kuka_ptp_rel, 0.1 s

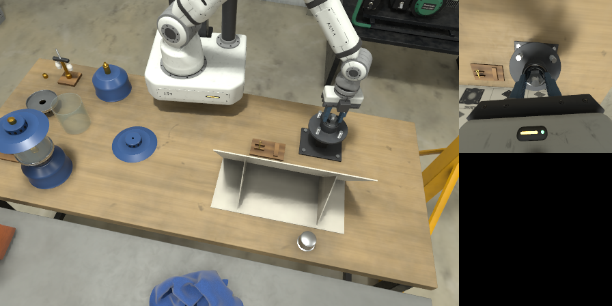R joints -69 37 100 0 43 68, 257 513 153, 0 0 -100, -2 100 0, 38. Torso joints 614. Base. Camera 988 190 989, -56 0 -83, -6 100 4

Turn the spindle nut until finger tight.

PTP_REL {A1 0.00, A2 -0.03, A3 0.04, A4 0.02, A5 -0.04, A6 -11.54}
